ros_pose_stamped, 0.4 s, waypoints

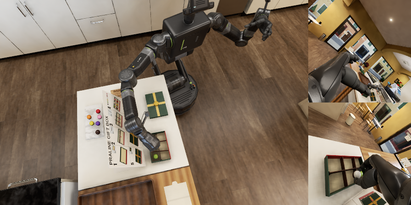R 596 -551 917, 12 -7 -99, 85 52 7, 11, tips 15 28 125, 15 65 126, 7 45 64, -10 42 57, -22 42 52. L 359 224 1232, 9 -99 5, -96 -10 -25, 96, tips 15 12 123, 21 -106 124, 4 -106 125, -13 -107 122, -28 -104 102. Base. Camera 802 -611 1940, -40 17 -90, 46 89 -4
right_pose: {position: {x: 0.5959, y: -0.5513, z: 0.9169}, orientation: {x: 0.488, y: 0.870, z: 0.001, w: 0.071}}
right_gripper: {position: 0.0115}
right_thumb: {thumb_x: 0.0145, thumb_y: 0.0283, thumb_z: 0.1250}
right_index: {index_x: 0.0150, index_y: 0.0648, index_z: 0.1263}
right_middle: {middle_x: 0.0068, middle_y: 0.0446, middle_z: 0.0640}
right_ring: {ring_x: -0.0097, ring_y: 0.0419, ring_z: 0.0573}
right_little: {little_x: -0.0218, little_y: 0.0415, little_z: 0.0523}
left_pose: {position: {x: 0.3587, y: 0.2245, z: 1.2317}, orientation: {x: 0.445, y: -0.525, z: 0.592, w: 0.419}}
left_gripper: {position: 0.0960}
left_thumb: {thumb_x: 0.0150, thumb_y: 0.0120, thumb_z: 0.1231}
left_index: {index_x: 0.0211, index_y: -0.1057, index_z: 0.1242}
left_middle: {middle_x: 0.0040, middle_y: -0.1062, middle_z: 0.1253}
left_ring: {ring_x: -0.0126, ring_y: -0.1069, ring_z: 0.1215}
left_little: {little_x: -0.0281, little_y: -0.1044, little_z: 0.1022}
base: {forward: 0.0000, left: 0.0000, turn_left: 0.000}

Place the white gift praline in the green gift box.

right_pose: {position: {x: 0.5964, y: -0.5511, z: 0.9094}, orientation: {x: 0.493, y: 0.868, z: 0.001, w: 0.061}}
right_gripper: {position: 0.0000}
right_thumb: {thumb_x: 0.0155, thumb_y: 0.0381, thumb_z: 0.1229}
right_index: {index_x: 0.0168, index_y: 0.0543, index_z: 0.1230}
right_middle: {middle_x: 0.0068, middle_y: 0.0447, middle_z: 0.0640}
right_ring: {ring_x: -0.0098, ring_y: 0.0413, ring_z: 0.0578}
right_little: {little_x: -0.0214, little_y: 0.0412, little_z: 0.0527}
left_pose: {position: {x: 0.3581, y: 0.2245, z: 1.2319}, orientation: {x: 0.444, y: -0.525, z: 0.593, w: 0.419}}
